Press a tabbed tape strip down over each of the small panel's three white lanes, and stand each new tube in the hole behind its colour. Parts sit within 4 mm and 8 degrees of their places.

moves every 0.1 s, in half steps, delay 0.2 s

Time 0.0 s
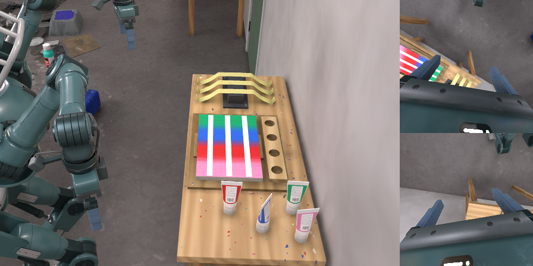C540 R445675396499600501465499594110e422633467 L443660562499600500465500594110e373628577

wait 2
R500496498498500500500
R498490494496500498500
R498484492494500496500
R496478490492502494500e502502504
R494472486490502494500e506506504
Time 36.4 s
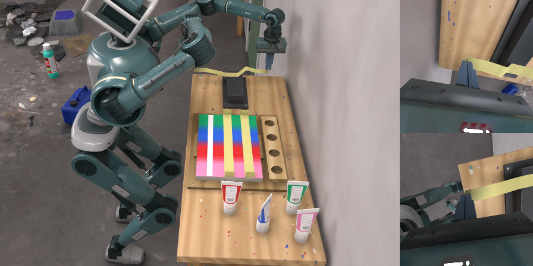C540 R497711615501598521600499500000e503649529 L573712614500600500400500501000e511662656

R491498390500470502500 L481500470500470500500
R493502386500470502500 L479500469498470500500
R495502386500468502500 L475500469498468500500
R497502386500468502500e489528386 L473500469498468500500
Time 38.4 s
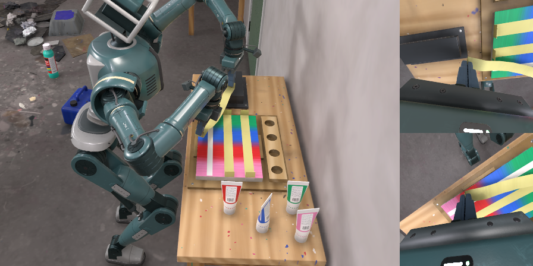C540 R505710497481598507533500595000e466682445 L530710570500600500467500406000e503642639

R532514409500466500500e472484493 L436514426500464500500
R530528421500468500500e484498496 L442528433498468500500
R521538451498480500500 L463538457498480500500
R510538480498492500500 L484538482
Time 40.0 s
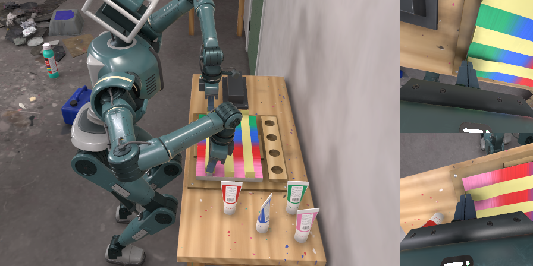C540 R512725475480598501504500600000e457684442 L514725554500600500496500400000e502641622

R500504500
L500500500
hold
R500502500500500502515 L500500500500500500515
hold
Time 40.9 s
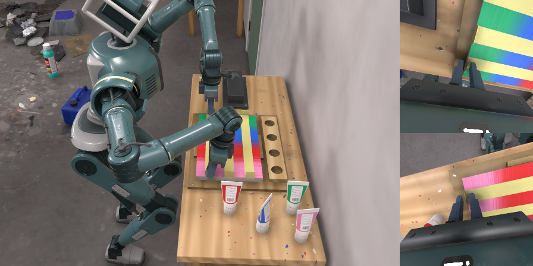C540 R512726475479598501504500600015e457684442 L514727554500600500496500400015e503641622

R500466506500500498500 L500466494
R501464538498500486500 L499462462
R504478572499500474500 L498476426
R506508582499500472500 L496508416
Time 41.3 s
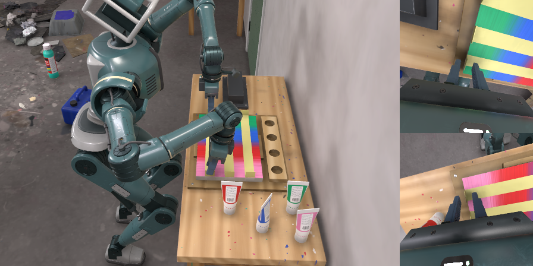C540 R512721478483599500504500600026e457683442 L514721551500600500496500400026e502640621

R504536570501500476500 L498536428
R503548540500500486500 L501548460
R502548512 L500546486
R500540500 L500538502
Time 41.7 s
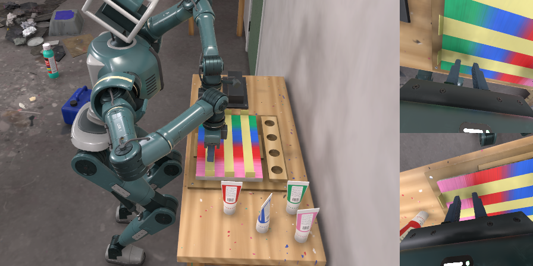C540 R513726491499600499504501600026e458683442 L513726537499600500496500400026e502646607

R498530498 L500530502
R498524498 L500524502
R498524498500500502500
hold
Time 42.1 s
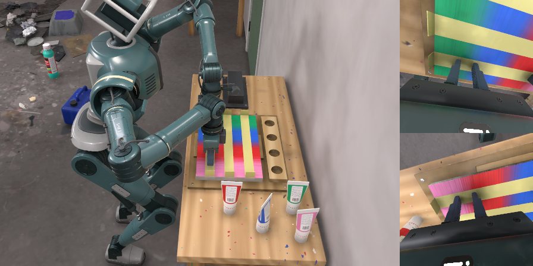C540 R513729491501600500504500600026e457684442 L513730537500600499496500400026e503647606

hold
R500516498 L500504502
R500508498e502494502 L500482504
R500492498 L502444506
R500474498 L502410514500500498540
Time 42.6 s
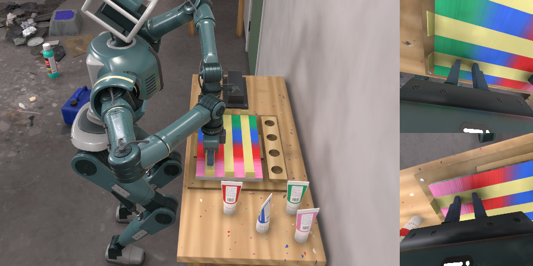C540 R513729491500600500504500600026e457684442 L513729537500600500496500400026e503647607

R500452496500502504500 L503414544500500500540e481452554
R500440494500506508500 L504434576500500500540
R502436492500510510500 L508460600500500500540
R502436490502512514500 L507478608
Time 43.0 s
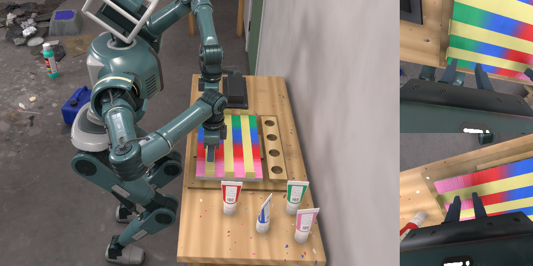C540 R513721491497600500506500600026e459681443 L514712546500600500496500400049e499639617

R502436486502512514500 L507486612
R502438484502514516500 L507486612
R505442478502514516500e514466512 L507484612
R507448472502514516500e504448514 L507484612
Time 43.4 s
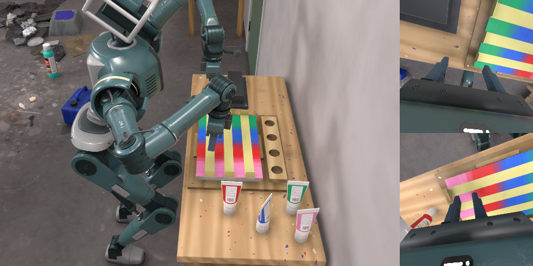C540 R513707488487599502515500599026e463677445 L516708569501600500496500400080e497635640

R507458464502514516500e492440514 L507484612
R507468458504514516500e488442514 L507486612
R507480456504514512500e488454512 L507486610
R507490460502512510500e492464512 L505488602
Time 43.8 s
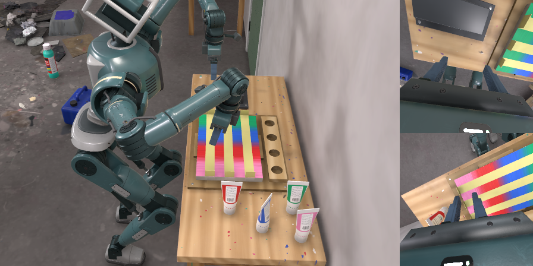C540 R515698481476597506525500597026e463666448 L518705592501600500496500400080e491637662

R505496470500506508500e498480508 L504490580
R504500480500504504500e500490504 L505492554
R502502490e500496502 L503496526
hold
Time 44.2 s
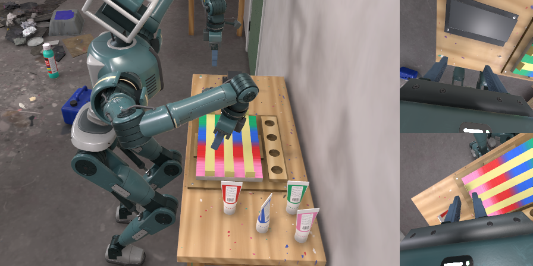C540 R516697474471595509530500595026e462661449 L519702610500600500496500400080e484642677

hold
L500500500
hold
L500500500 B499497502
B499491504
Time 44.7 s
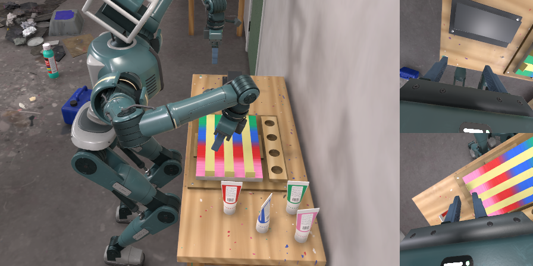C540 R516697474471595509531500595026e462661449 L519702611500600500496500400080e483642677

B500485507
B500479510
B499474513
B499469514
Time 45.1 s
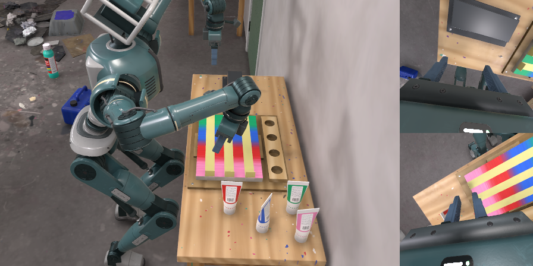C540 R518697470471595509529500596026e464661444 L518702607500600500498500400080e481642673

B499466516
B499464517
B499464518
B500464518
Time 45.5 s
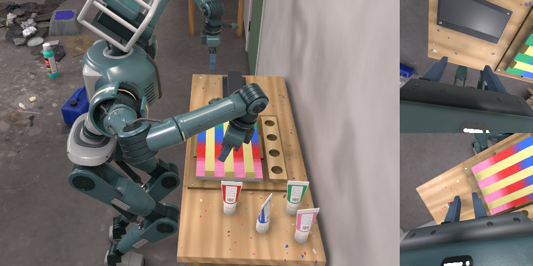C540 R521697460470595507525500597026e469661432 L515702597500600500503500400080e475642661

B500465517
B499467516
B499470514
B499475512
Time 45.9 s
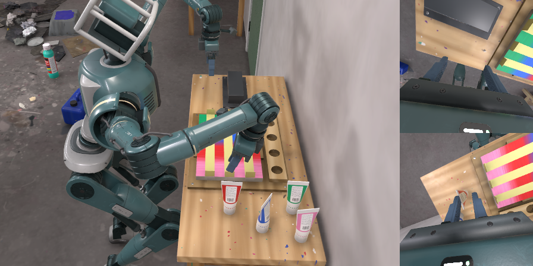C540 R526697450470595506520500598026e475661420 L514702587500600500508500400080e470642649

B500480510
B500486507
B500492504
hold
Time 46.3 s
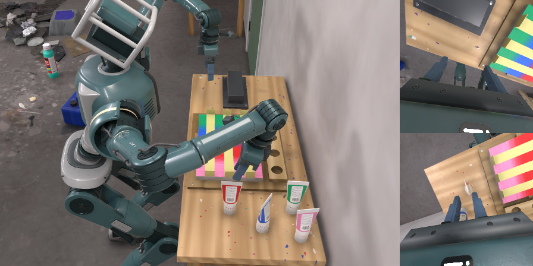C540 R530697444470595505517500599026e479661412 L513702580500600500511500401080e468642641

hold
hold
hold
hold
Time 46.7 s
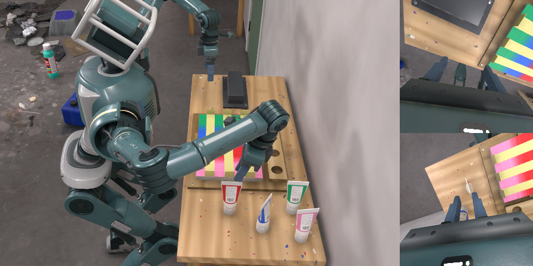C540 R530697444470595505516500599026e479661412 L512702580500600500511500401080e467642640

R494512504500494500500
R490524510500488500488
R488536512500486500500
R488542512500486500500
R492542508500490500500
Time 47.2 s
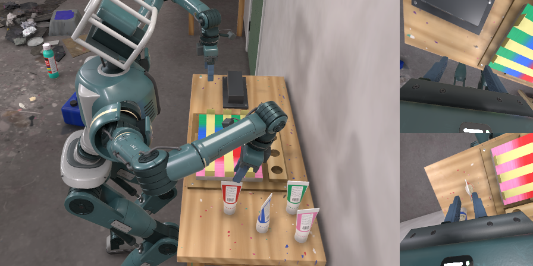C540 R528700445470595503511500599019e479662411 L512702580500600500511500401080e467642640

R496534504
R500520500
R500508500
hold
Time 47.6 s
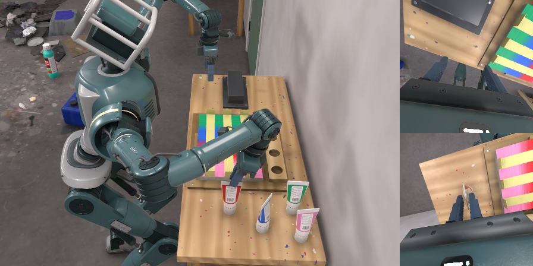C540 R527708447470595501505500600014e479665409 L512702580500600500511500401080e467642640

R500500500500500500486
hold
hold
hold
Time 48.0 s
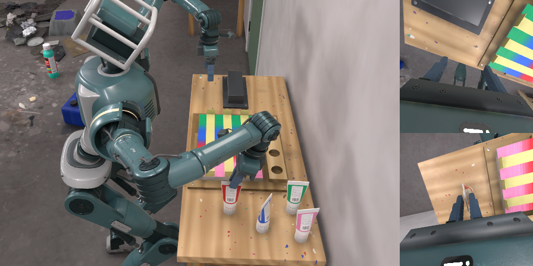C540 R527708447470595501505500600005e479665409 L512702580500600500511500401080e467642640

hold
hold
R500484500500502500500
R500466500500506500500
R500448500500516500500e496478508
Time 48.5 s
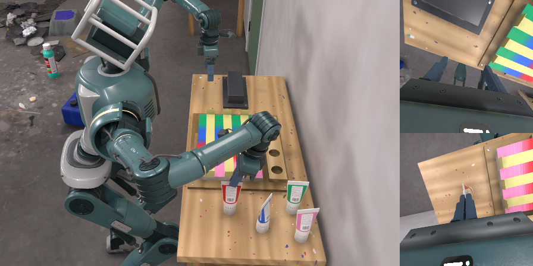C540 R527708447470595501506500600001e479665410 L512702580500600500511500401080e467642640

R502438502500528500500e494474508
R506440510500536500500e498472512
R513450520500538500500
R523466535500536500500
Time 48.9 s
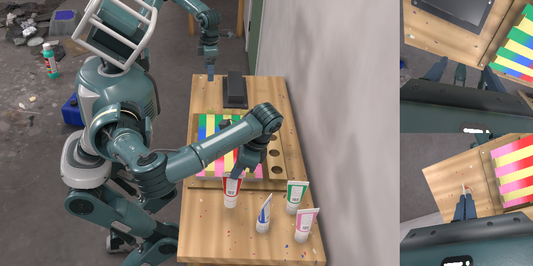C540 R527697447470595506520500598001e478660411 L512702580500600500511500401080e467642640

R531480547500536500500
R537492555500538500500
R541498559500538500500
R544500561500536498500
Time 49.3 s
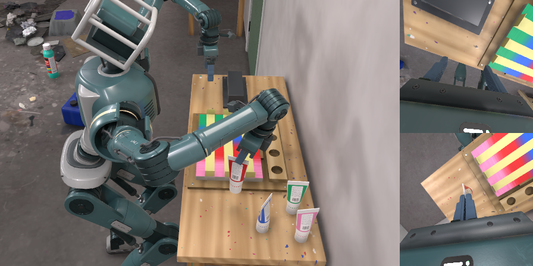C540 R532691455472595514546500589001e482655416 L512702580500600500511500401080e467642640

R544502563500536498500e527476537
R542500561500538498500e525476537
R542500561500538500500e529488533
R542500561500538500500e535498531
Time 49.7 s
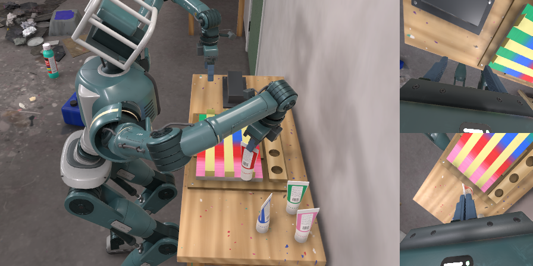C540 R542691468478595521568500573001e489651424 L512702580500600500511500401080e467643640

R544502561500536500500
R544500561500536498500
R542500561500538498500
R543500559500538498500e527498537
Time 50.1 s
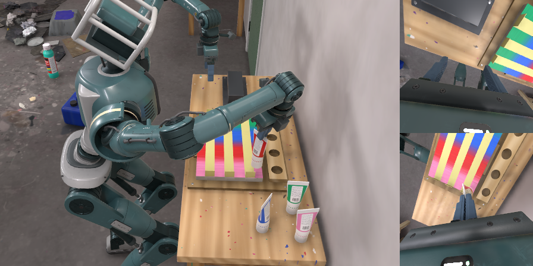C540 R551691480484595526585501552001e496649431 L512702580500600500511500401080e468642640

R545500559500538498500e529502539
R545500559500536500500e527498543
R541502557500536500500e523492545
R533512547502536498500
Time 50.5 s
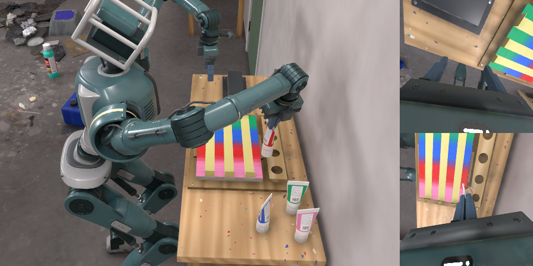C540 R560691493492595529596500527001e502649440 L512702580500600500511500401080e467642640

R525526533502534498500
R514530516500526500500
R504528506500518500500
R500516500
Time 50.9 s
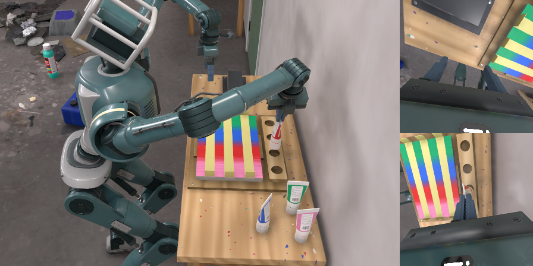C540 R567695502499595531600500502001e504648445 L512702580500600500511500401080e467642640

hold
R500498500500500500500
hold
R500500500
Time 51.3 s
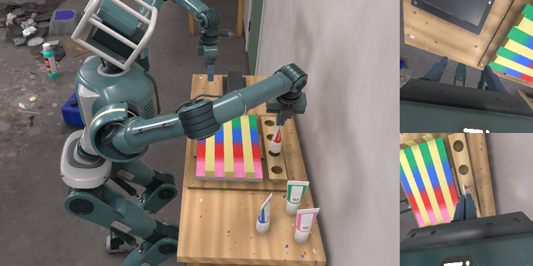C540 R567698502501595531600500497001e504649444 L512702580500600500511500401080e467642640

R498506498
R496512498
R498518500
R500520500
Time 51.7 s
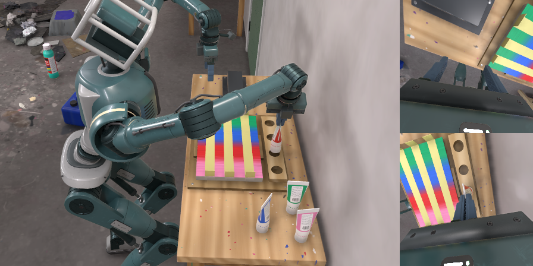C540 R567699502501595531600500497001e504649443 L512702580500600500511500401080e467642640

R500522500
R500522498
R500520498
R500516500
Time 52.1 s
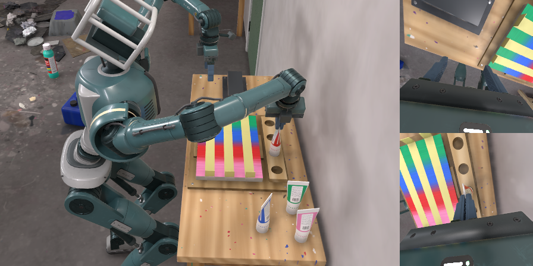C540 R566703502501595531600500497001e504651442 L512702580500600500511500401080e467642640

R500510500
hold
hold
R500506500498500500513
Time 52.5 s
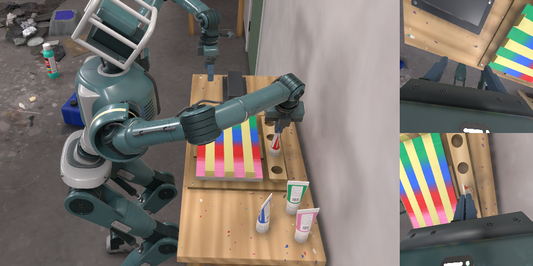C540 R567705502501595531600500497001e505651442 L512702580500600500511500401080e467642640

hold
hold
hold
R498496500500500500512
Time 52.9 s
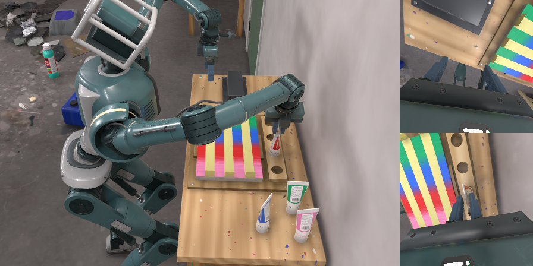C540 R567706502501595530600500497014e505651442 L512702580500600500511500401080e467642640

R500480500
R500464498500498500500
R500454484498490500500
R501456466496478500500
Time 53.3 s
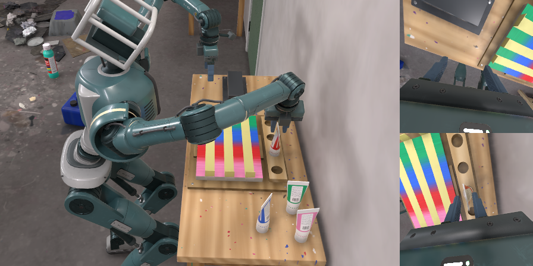C540 R567702502501595530600500497026e504650442 L512702580500600500511500401080e467642640

R503474452492470500500
R505494446490466500500
R505502444490462500500
R505504442492462500500
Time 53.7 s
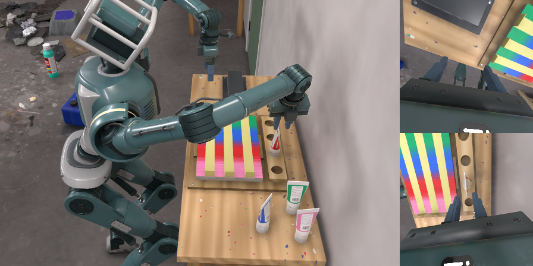C540 R567697493496597525599500517026e504651442 L512702580500600500511500401080e467642640

R505504440492462498500
R505504442490464496500
R505502442490464496500
R505502442492462496500
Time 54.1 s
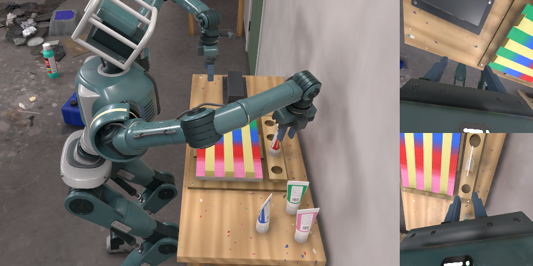C540 R568697481492598517590500543026e505653440 L512702580500600500511500401080e467642640

R507502442492462496500e496502492
R507502442492462494500e494500490
R507502442492462494500e492502488
R507504442492462494500
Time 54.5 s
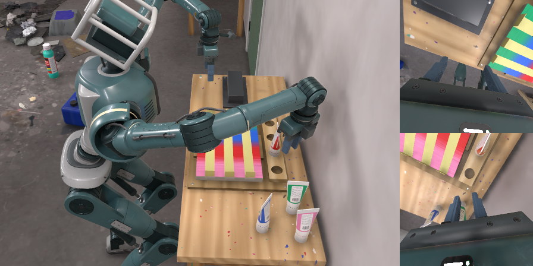C540 R570698468492599509575500566026e504654438 L512702580500600500511500401080e467642640

R509502444494462494500
R509502444494464492500
R507504444494464492500
R507502448496466492500
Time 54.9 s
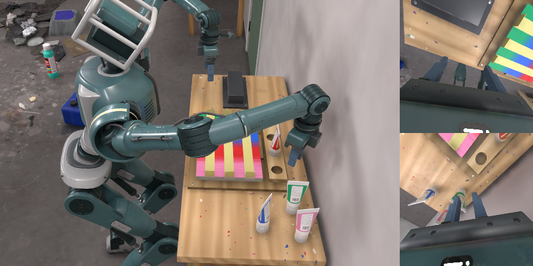C540 R571699456496600503555500584026e503656434 L512702580500600500511500401080e467642640

R507500460496474494500
R505502472498482496500
R502502488498490498500
R500500496
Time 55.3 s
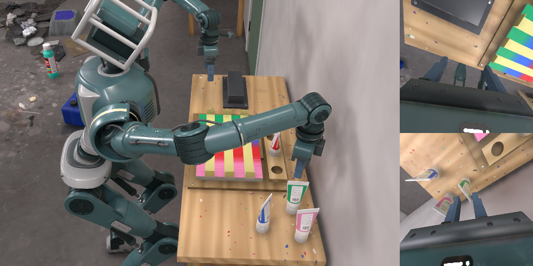C540 R572699448500600500537500593026e501657431 L512702580500600500511500401080e467642640

hold
hold
R500500500500496500500
R500500500500490500500
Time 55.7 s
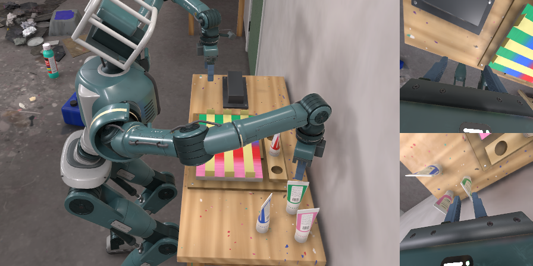C540 R572699447500600500536500593026e500657430 L512702580500600500511500401080e467642640

R502502500500482500500
R502502500500474500500
R502500500500470500500
R500498500500472500500
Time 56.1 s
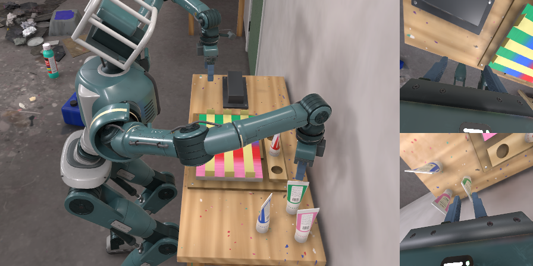C540 R573699447500600500524500597026e501658430 L512702580500600500511500401080e467642640

R500500500500478500500
R500500500500484502500
hold
R502500502
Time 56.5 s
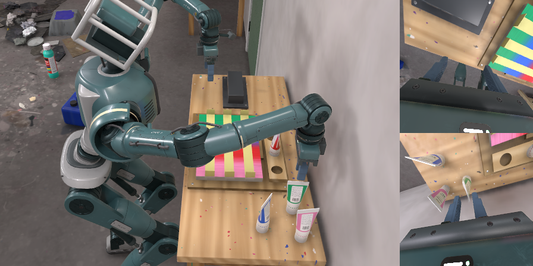C540 R573699447500600500507500600026e501658430 L512702580500600500511500401080e467642640

hold
hold
R500512500500498500500
R500524500500496500488e494502494
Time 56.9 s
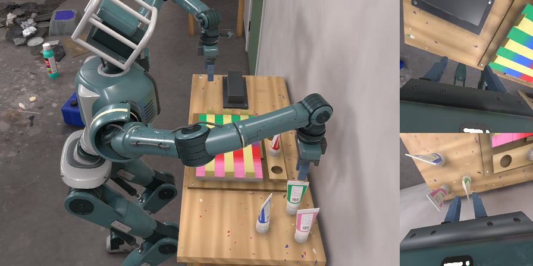C540 R573699447500600500507500600026e501658431 L512702580500600500511500401080e467642640

R500534498
R500536498500498500500
R500536500500498500500
R500528500
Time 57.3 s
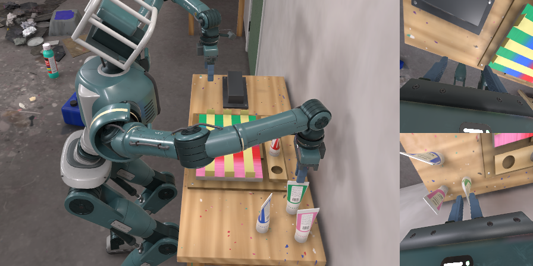C540 R573706447500600500504500600014e501660429 L512702580500600500511500401080e467642640

R500514500
hold
hold
R500500500500500500486
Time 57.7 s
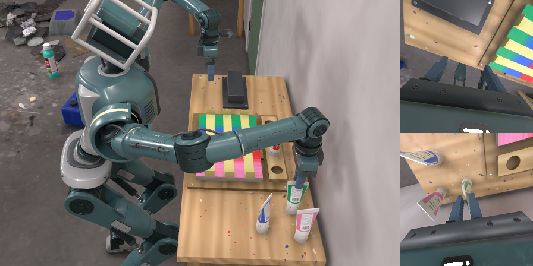C540 R573709447500600500504500600014e501661428 L512702580500600500511500401080e467642640

hold
hold
hold
hold
hold
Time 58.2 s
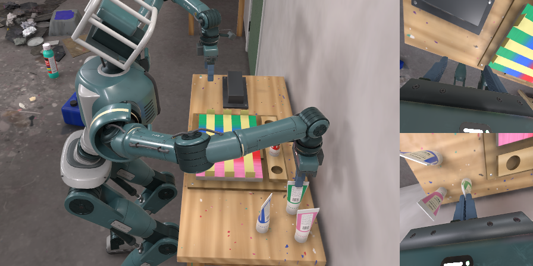C540 R573709447500600500504500600002e501661428 L512702580500600500511500401080e467642640

R500482500500502500500
R500462500500506500500
R498436506500516498500
R494422514500528498500
R483430534500536500500
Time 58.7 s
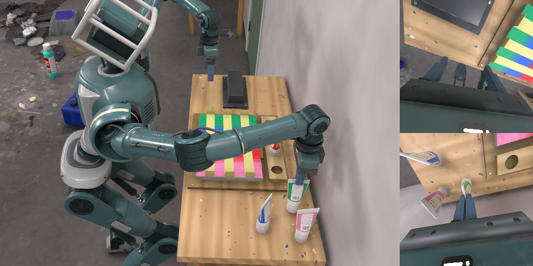C540 R573704447500600500507500600001e501659430 L512702580500600500511500401080e467642640

R473454553500538500500
R464480575500538500500e486472506
R458494589500538500500e486472508
R454500597500538500500e488476510
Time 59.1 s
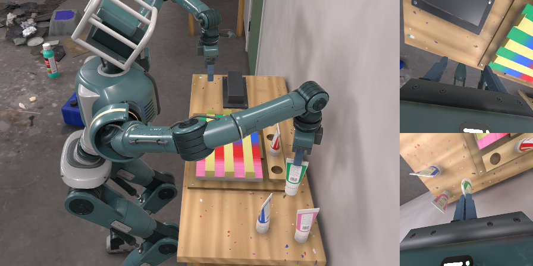C540 R569692455500600500532500595001e499653432 L512702580500600500511500401080e467642640

R452500597500538500500e492478514
R452500597500538500500e496476520
R454500595500538500500e499474526
R456500597502538500500e499472532
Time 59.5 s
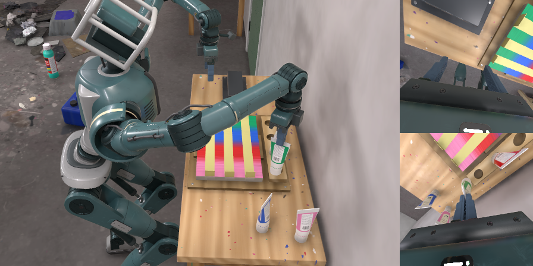C540 R559691475500600500557500582001e497648435 L512702580500600500511500401080e467642640

R458498597502538500500e501470540
R468500595500538500500e507472552
R486498596500538500500
R512500594500538500500
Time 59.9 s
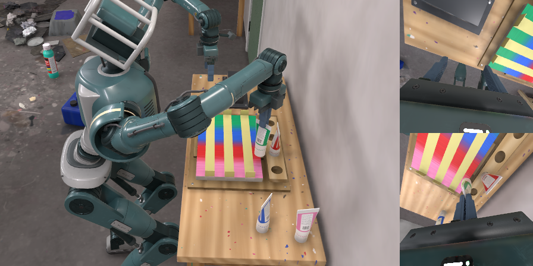C540 R550691496500600500577500564001e498641444 L512702580500600500511500401080e468642640

R530500593500538498500
R544500593500538498500
R550498595502538498500e529510609
R552500595502538500500e527520617
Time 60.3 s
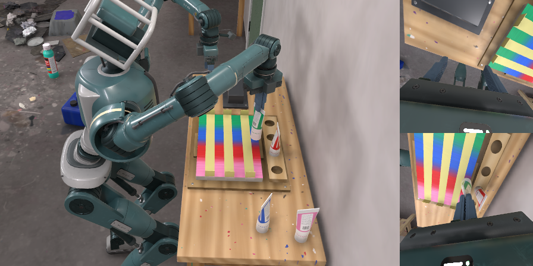C540 R553691516500600499591500541001e504640463 L512702580500600500511500401080e468642640

R552502591500536498500
R546510581500536498500
R536520567500534498500
R523528539500526500500
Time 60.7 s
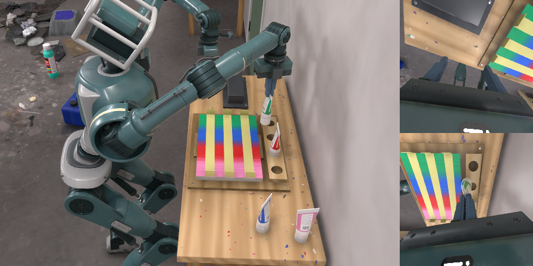C540 R564692535500600500599500514001e510647487 L512702580500600500511500401080e468642640

R512530516500518498500
R504520502
hold
hold
